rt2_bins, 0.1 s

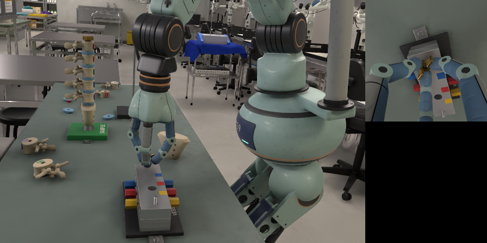R 390 332 74, 2 -3 -100, -67 75 -3, 11, tips 0 -16 147, 12 6 146, -10 6 146. Base. Camera 482 1003 378, -22 -93 -31, -98 20 8

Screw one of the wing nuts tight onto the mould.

0 128 128 128 128 128 128 255 128 128 128 128 128 128 128 128 128 128 128 128
